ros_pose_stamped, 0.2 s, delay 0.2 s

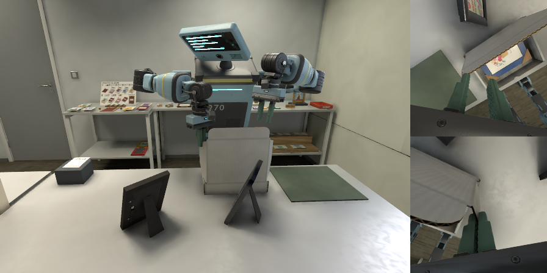R 543 -152 226, -1 0 -100, 62 -78 0, 2. L 554 93 326, 3 -10 -99, -70 -71 5, 27. Base. Camera 1368 -174 536, -95 4 -32, 5 100 0
right_pose: {position: {x: 0.5432, y: -0.1523, z: 0.2258}, orientation: {x: -0.945, y: -0.328, z: 0.002, w: 0.002}}
right_gripper: {position: 0.0022}
left_pose: {position: {x: 0.5538, y: 0.0931, z: 0.3260}, orientation: {x: 0.923, y: -0.380, z: 0.035, w: 0.041}}
left_gripper: {position: 0.0270}
base: {forward: 0.0000, left: 0.0000, turn_left: 0.000}

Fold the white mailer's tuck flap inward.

right_pose: {position: {x: 0.5431, y: -0.1518, z: 0.2250}, orientation: {x: -0.944, y: -0.329, z: 0.004, w: 0.002}}
right_gripper: {position: 0.0035}
left_pose: {position: {x: 0.5635, y: 0.0547, z: 0.3273}, orientation: {x: 0.789, y: -0.585, z: 0.131, w: 0.135}}
base: {forward: 0.0000, left: 0.0001, turn_left: 0.000}
